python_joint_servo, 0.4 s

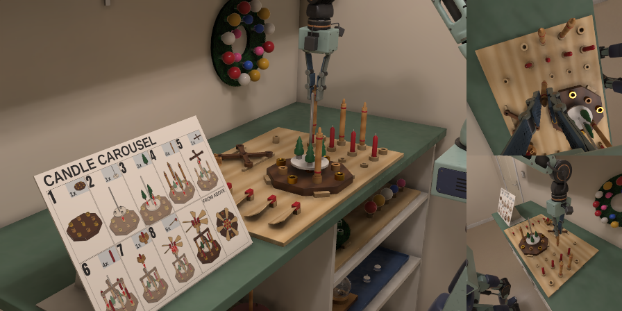R joints 1 31 -19 90 12 60 67, 545 -134 200, 1 0 -100, -100 1 -1, 14. Torso joints 415. Base. Camera -272 1395 649, 55 -76 -35, -81 -59 0
arm.servo_j([0.018, 0.544, -0.333, 1.571, 0.204, 1.051, 1.170])
arm.gripper.move(0.014)
torso.move(0.415)
base.move(0.000, 0.000, 0.000)

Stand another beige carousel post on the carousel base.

arm.servo_j([-0.200, 0.469, -0.312, 1.664, 0.174, 1.029, 1.407])
arm.gripper.move(0.000)
